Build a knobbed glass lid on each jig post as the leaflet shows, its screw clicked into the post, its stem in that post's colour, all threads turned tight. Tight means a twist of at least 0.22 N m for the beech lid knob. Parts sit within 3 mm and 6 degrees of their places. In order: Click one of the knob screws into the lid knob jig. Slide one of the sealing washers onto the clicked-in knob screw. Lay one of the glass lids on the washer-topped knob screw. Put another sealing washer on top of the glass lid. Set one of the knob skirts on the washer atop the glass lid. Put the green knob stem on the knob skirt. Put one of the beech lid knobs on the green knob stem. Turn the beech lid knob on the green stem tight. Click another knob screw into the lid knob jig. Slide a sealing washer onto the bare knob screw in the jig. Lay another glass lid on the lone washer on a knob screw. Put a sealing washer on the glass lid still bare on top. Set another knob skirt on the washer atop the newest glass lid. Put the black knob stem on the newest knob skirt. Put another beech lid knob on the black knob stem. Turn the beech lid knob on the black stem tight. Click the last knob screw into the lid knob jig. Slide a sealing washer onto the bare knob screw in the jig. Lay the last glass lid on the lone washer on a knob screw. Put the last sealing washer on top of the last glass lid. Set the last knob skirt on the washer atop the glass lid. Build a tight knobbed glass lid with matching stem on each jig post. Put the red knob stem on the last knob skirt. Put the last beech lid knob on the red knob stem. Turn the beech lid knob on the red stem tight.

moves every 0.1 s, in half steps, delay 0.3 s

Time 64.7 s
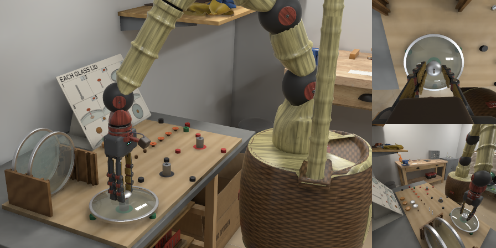C522 R457675559501600500546500589045e518521572

hold
hold
hold
R503480503
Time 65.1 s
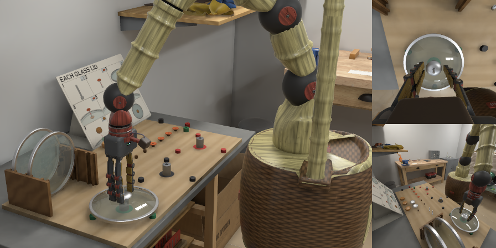C522 R457676559501600500546500589056e518521572

R505462508500500500490
R509444527499500502477
R517440551500498500500
R525446577
R528458591500498500500
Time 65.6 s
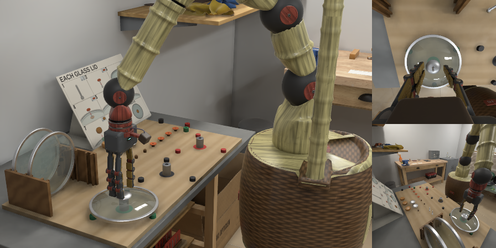C522 R458671560501600500546500589056e520519572

R531472599500496500500
R533480602
R534486604503496499500
R534490604503496499500
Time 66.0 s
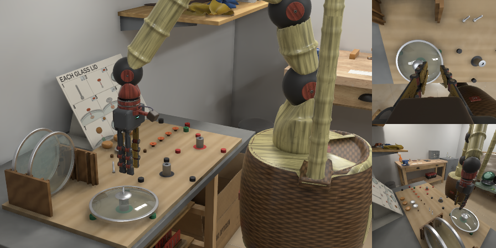C522 R462661577500600499545501589033e529511580

R534494604
R534498604503498499500
R534500604503496499500e500500545
R531502605e498502546
